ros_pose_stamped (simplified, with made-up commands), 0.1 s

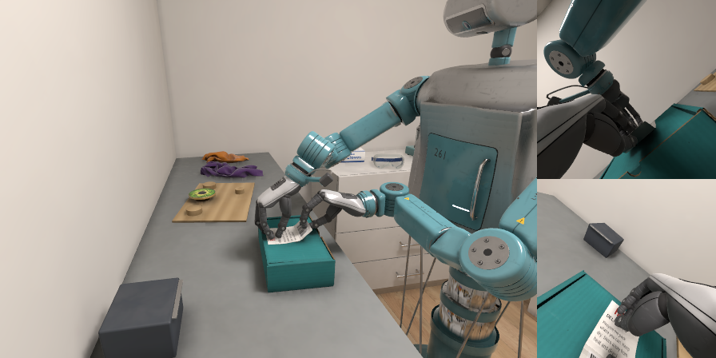R 561 -57 82, 1 7 -100, 99 -10 1, 2, tips 15 38 124, 21 55 125, 4 55 124. L 480 -57 94, 74 -5 -67, -67 4 -74, 0, tips 15 -39 124, 21 -52 125, 5 -54 124. Base. Camera 715 587 443, -21 -92 -32, -97 23 -3
right_pose: {position: {x: 0.5611, y: -0.0575, z: 0.0815}, orientation: {x: -0.742, y: -0.669, z: -0.029, w: 0.021}}
right_gripper: {position: 0.0024}
right_thumb: {thumb_x: 0.0154, thumb_y: 0.0376, thumb_z: 0.1242}
right_index: {index_x: 0.0208, index_y: 0.0552, index_z: 0.1250}
right_middle: {middle_x: 0.0043, middle_y: 0.0547, middle_z: 0.1241}
left_pose: {position: {x: 0.4795, y: -0.0571, z: 0.0937}, orientation: {x: -0.624, y: 0.667, z: -0.298, w: 0.278}}
left_gripper: {position: 0.0000}
left_thumb: {thumb_x: 0.0151, thumb_y: -0.0394, thumb_z: 0.1237}
left_index: {index_x: 0.0213, index_y: -0.0525, index_z: 0.1247}
left_middle: {middle_x: 0.0047, middle_y: -0.0537, middle_z: 0.1240}
base: {forward: 0.0000, left: 0.0000, turn_left: 0.000}

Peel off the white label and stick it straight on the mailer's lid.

right_pose: {position: {x: 0.5595, y: -0.0582, z: 0.0732}, orientation: {x: -0.742, y: -0.669, z: -0.023, w: 0.025}}
right_gripper: {position: 0.0061}
right_thumb: {thumb_x: 0.0144, thumb_y: 0.0368, thumb_z: 0.1242}
right_index: {index_x: 0.0218, index_y: 0.0573, index_z: 0.1260}
right_middle: {middle_x: 0.0033, middle_y: 0.0588, middle_z: 0.1271}
left_pose: {position: {x: 0.4803, y: -0.0571, z: 0.0936}, orientation: {x: -0.624, y: 0.667, z: -0.297, w: 0.278}}
left_gripper: {position: 0.0025}
left_thumb: {thumb_x: 0.0151, thumb_y: -0.0374, thumb_z: 0.1237}
left_index: {index_x: 0.0212, index_y: -0.0542, index_z: 0.1246}
left_middle: {middle_x: 0.0047, middle_y: -0.0567, middle_z: 0.1240}
